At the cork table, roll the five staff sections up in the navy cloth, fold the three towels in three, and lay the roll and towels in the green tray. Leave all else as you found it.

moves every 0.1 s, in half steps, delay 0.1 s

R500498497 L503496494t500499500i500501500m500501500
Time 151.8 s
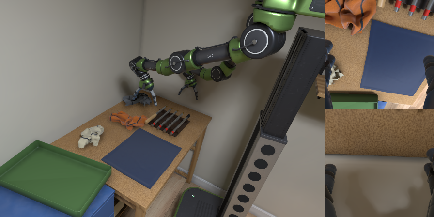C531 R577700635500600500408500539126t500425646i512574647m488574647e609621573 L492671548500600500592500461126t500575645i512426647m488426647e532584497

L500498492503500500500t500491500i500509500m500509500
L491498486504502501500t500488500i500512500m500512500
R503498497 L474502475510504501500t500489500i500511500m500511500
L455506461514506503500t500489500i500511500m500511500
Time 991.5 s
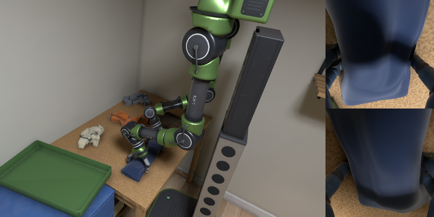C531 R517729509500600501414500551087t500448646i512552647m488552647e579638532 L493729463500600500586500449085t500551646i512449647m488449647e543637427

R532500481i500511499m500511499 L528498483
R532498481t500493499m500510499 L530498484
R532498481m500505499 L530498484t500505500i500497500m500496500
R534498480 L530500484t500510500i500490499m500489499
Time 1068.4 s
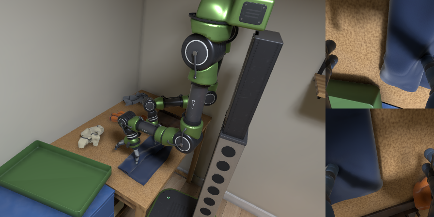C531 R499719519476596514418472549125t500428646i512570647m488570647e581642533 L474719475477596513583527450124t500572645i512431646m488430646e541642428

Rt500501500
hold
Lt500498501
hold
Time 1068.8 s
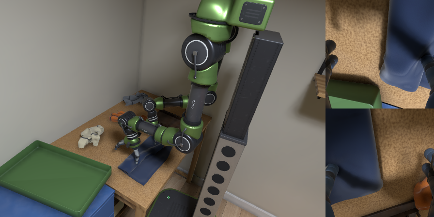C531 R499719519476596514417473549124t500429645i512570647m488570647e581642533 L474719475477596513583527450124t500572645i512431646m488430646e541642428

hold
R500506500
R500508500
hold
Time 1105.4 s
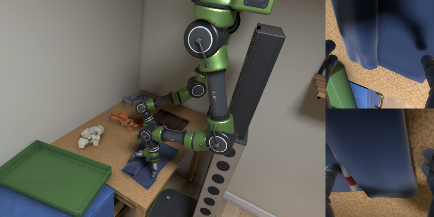C531 R504728519502600498414503552124t500429646i512570647m488570647e563630532 L498717454469593518580536452124t500571646i512430646m488430646e569624411

hold
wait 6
R504498499t500508500i500492500m500492500
R507498499t500512500i500489500m500488500
R508500497499500499500t500511500i500489500m500489500
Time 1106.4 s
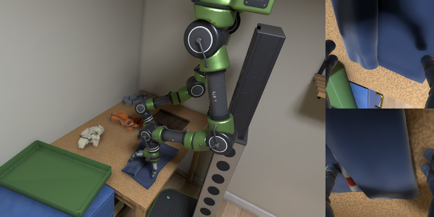C531 R504728519503600498414503552119t500431646i512568647m488568647e563630532 L498717454469593518580536452124t500571646i512430646m488430646e569624411

R508500497t500508500i500490500m500489500
R507500496t500501500i500501500m500500499
R507498496t500505500i500498500m500496500
R507498496t500511501i500494501m500493501
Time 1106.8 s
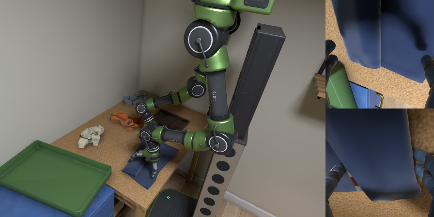C531 R506728519504600498414504551099t500441646i512557647m488557646e564631532 L498717454469593518580536452124t500571646i512430646m488430646e569624411

R508498497t500516500i500489500m500488501
R508498497t500514500i500489500m500487501
R508498497t500512499i500490499m500487500
R508498494503500506500t500494499i500502499m500501499
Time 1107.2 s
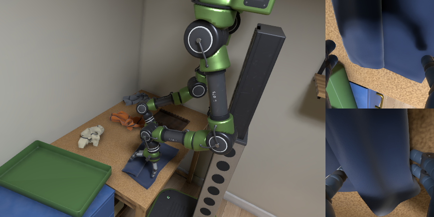C531 R507728518503600498414504551073t500456646i512546647m488547647e565631532 L498717454469593518580536452124t500571646i512430646m488430646e569624411

R511494494504500510500t500490499
R513492493509500514500t500489500m500505499
R511490494510500518500t500496500
R513488493513500521500t500500501m500501500
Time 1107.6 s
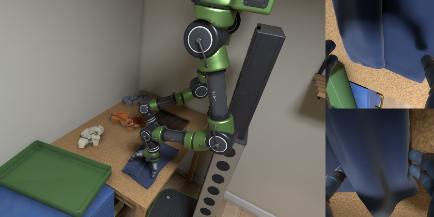C531 R508727517498600501414498551085t500448645i512549646m488550646e572632532 L498717454469593518580536452124t500571646i512430646m488430646e569624411

R513488493513500524500t500502500m500499500
R513490493513500521500
R511492494511500520500
R511494494511500520500
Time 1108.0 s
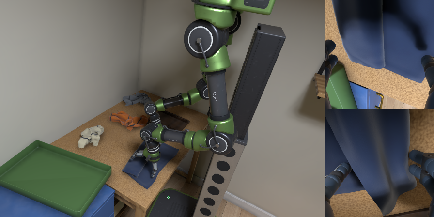C531 R509725516486599508415484551084t500449646i512549646m488550646e580632533 L498717454468593518580536452124t500571646i512430646m488430646e569624411

R511494494510500518500
R510496496507500513500
hold
hold
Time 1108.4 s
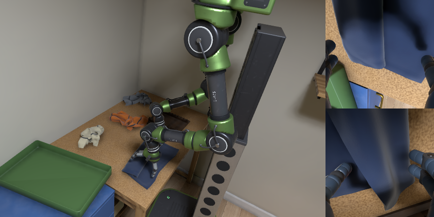C531 R511724515476596514418473550083t500449645i512549646m488550646e587632534 L498717454468593518580536452124t500571646i512430646m488430646e569624411

hold
hold
hold
Rt500498500i500502500m500501500 L496500504500500497500
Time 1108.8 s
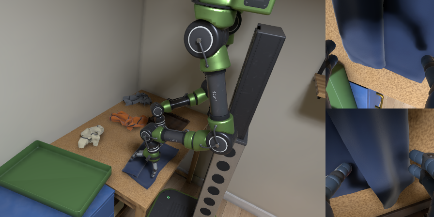C531 R511724515476596514418472549083t500449645i512549646m488550646e587632534 L498717454468593518580536452124t500571646i512430646m488430646e569624411

R499498501499500499500 L487500513499500496500
R496498501496500496500 L473502524497500494500
R493500501496500493500 L463504534496500490500
R493500501494500489500 L458508540493500487500
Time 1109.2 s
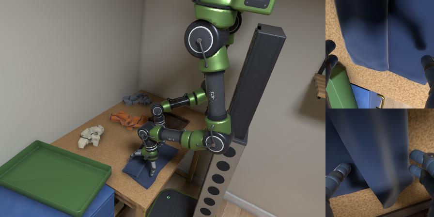C531 R511724515477596513417473550086t500448645i512551646m488551646e587632534 L496717457471594517581534451124t500571646i512430646m488430646e566626413

R492500503493500487500 L459510538491500483500
R492502503491500486500 L466514531490500482500
R492504503491500486500 L475518526489500480500
R494506503491500486500 L480522520487500479500
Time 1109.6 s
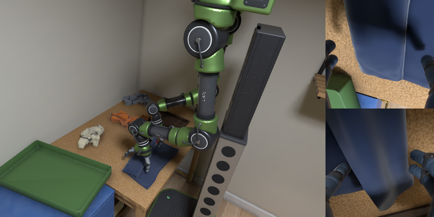C531 R509725516485599508416483551086t500448645i512551646m488551646e580632533 L489720463481598511584522450124t500571646i512430646m488430646e552631422

R493506501491500486500 L485524516487500479500
R493508501491500483500 L489524511489500477500
R493508501490500482500 L493524507489500477500
R496508501490500482500 L496522504489500480500
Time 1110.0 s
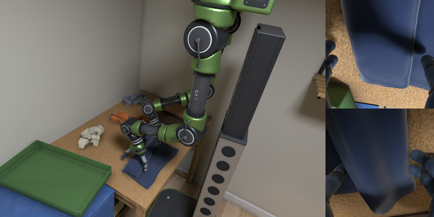C531 R508726516493600504414492551086t500448645i512551646m488551646e575632532 L486724465493600505586509449124t500571646i512430646m488430646e543632427

R499508501490500484500 L497520503489500483500
R500506500493500487500 L500516500491500486500
R500504500494500492500 L500510500
L501504499497500494500
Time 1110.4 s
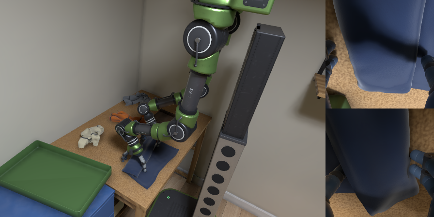C531 R507727516502600498414503551086t500448645i512551646m488551646e568631532 L486727466503600499586497449124t500571646i512430646m488430646e534632433

hold
hold
L503500500
hold
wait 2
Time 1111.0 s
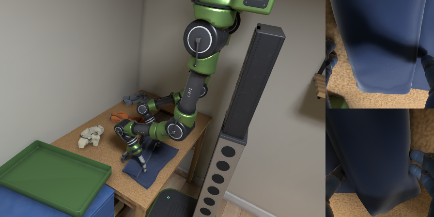C531 R507728516504600497414505551086t500448645i512551646m488551646e566631532 L486728466505600498586495449124t500571646i512430646m488430646e532632434

hold
L503498500
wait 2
Lt500492500i500509500m500509500
L504498499t500488500i500513500m500513500
Lt500489500i500512500m500512500
L504500499t500489500i500512500m500512500
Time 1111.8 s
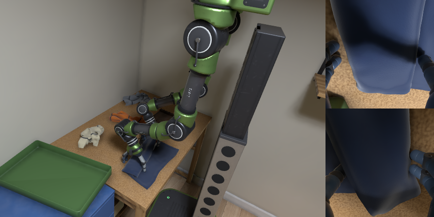C531 R507728516504600497414505551086t500448645i512551646m488551646e566631532 L486728466505600498586495449109t500564646i512438647m488438647e532632434

L504500499t500489500i500511500m500511500
Lt500490500i500505500m500505500
Lt500496500i500504500m500504500
L501500499499500499500t500501500i500502500m500501500
